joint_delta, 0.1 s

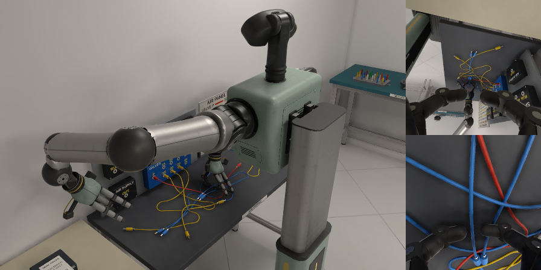R joints 68 33 -112 92 -48 -8 -36, 429 -123 6, -8 21 -97, -100 -2 8, 16, tips 0 -18 129, 23 103 129, 0 16 130, -23 102 129. L joints 29 109 -45 102 -63 46 -74, 348 497 332, 8 -55 -83, 99 15 -1, 16, tips 0 18 129, 23 -101 130, 0 -16 131, -23 -103 129. Torso joints 874. Base. Camera -527 971 1077, 60 -65 -47, -74 -67 -2

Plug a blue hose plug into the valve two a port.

R500500500500500500500491t500505500i500500501m500495500r500500500 L500500500500500500500499t500500500i500498499m500500500r500500500 B500500500
